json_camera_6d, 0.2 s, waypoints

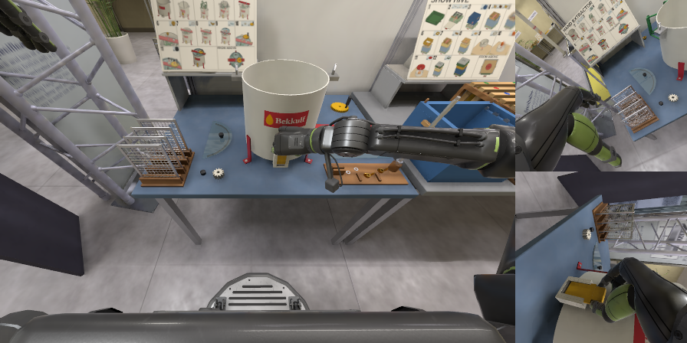R 81 -71 543, -1 -9 100, -100 -1 -1, 12, tips 15 28 124, 15 65 125, 6 45 63, -10 43 56, -22 42 51. L -362 -172 254, 0 64 77, 0 77 -64, 96, tips 15 12 123, 21 -106 124, 4 -106 125, -13 -107 122, -28 -104 102. Base. Camera 1207, 0 -64 -77
{"right": {"position": [0.081, -0.071, 0.543], "rotation": [-0.013, 0.996, 0.089, -1.000, -0.012, -0.006], "gripper": 0.012, "thumb": [0.015, 0.028, 0.124], "index": [0.015, 0.065, 0.125], "middle": [0.006, 0.045, 0.063], "ring": [-0.010, 0.043, 0.056], "little": [-0.022, 0.042, 0.051]}, "left": {"position": [-0.362, -0.172, 0.254], "rotation": [1.000, -0.004, 0.002, 0.004, 0.766, -0.642], "gripper": 0.096, "thumb": [0.015, 0.012, 0.123], "index": [0.021, -0.106, 0.124], "middle": [0.004, -0.106, 0.125], "ring": [-0.013, -0.107, 0.122], "little": [-0.028, -0.104, 0.102]}, "base": [0.000, 0.000, 0.000]}

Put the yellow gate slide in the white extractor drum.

{"right": {"position": [0.081, -0.068, 0.547], "rotation": [-0.012, 0.996, 0.089, -1.000, -0.011, -0.005], "gripper": 0.000, "thumb": [0.017, 0.052, 0.116], "index": [0.019, 0.040, 0.116], "middle": [0.006, 0.045, 0.063], "ring": [-0.011, 0.043, 0.055], "little": [-0.021, 0.041, 0.052]}, "left": {"position": [-0.362, -0.172, 0.254], "rotation": [1.000, -0.003, 0.003, 0.005, 0.767, -0.642], "gripper": 0.096, "thumb": [0.015, 0.012, 0.123], "index": [0.021, -0.106, 0.124], "middle": [0.004, -0.106, 0.125], "ring": [-0.013, -0.107, 0.122], "little": [-0.028, -0.104, 0.102]}, "base": [0.000, 0.000, 0.000]}
